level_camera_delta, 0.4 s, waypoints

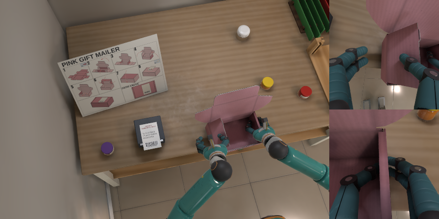R 400 1317 415, -15 70 70, 97 -3 24, 5, tips 0 -12 145, 12 10 147, -12 10 147. L 188 1211 309, -1 75 66, 96 -18 23, 60, tips 0 38 146, 12 -39 147, -12 -39 146. Base. Camera 2146, 0 94 34, 100 0 0

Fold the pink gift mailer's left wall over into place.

R502510501504500500495t500509496i500492496m500493496 L527537526496499486504t500504500i500499499m500500500 B500500500
